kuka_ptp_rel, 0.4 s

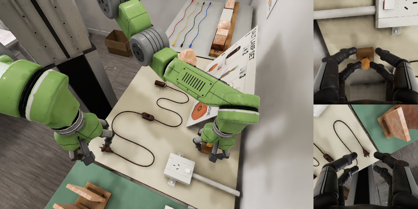R joints -19 -25 89 46 119 150 -130, 438 -67 178, -7 0 -100, -4 -100 0, 36, tips 18 -26 147, 18 26 146, -18 26 146, -18 -26 146. L joints 4 40 0 54 141 116 162, 633 239 56, 0 0 -100, -91 -43 0, 40, tips 18 28 147, 18 -27 147, -18 -16 144, -18 16 144. Torso joints 816. Base. Camera 677 -6 590, -48 32 -82, 60 80 -4

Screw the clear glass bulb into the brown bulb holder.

R: PTP_REL {A1 0.43, A2 3.61, A3 -4.87, A4 0.10, A5 2.26, A6 -2.80, A7 1.83}
R: GRIP(35.7)
L: PTP_REL {A1 -1.54, A2 -10.75, A3 9.74, A4 14.36, A5 -9.27, A6 13.25, A7 -13.06}
L: GRIP(40.1)
